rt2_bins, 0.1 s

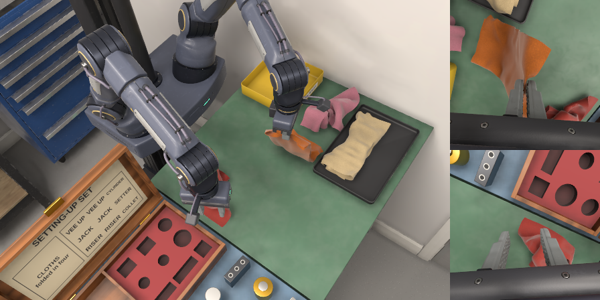R 518 -291 172, 0 0 -100, -87 -50 0, 42. L 544 4 182, 0 0 -100, 30 -95 0, 5. Camera 889 -548 1091, -41 38 -83, 78 62 -10

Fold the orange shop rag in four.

0 128 128 128 128 128 128 158 125 134 139 128 128 138 255
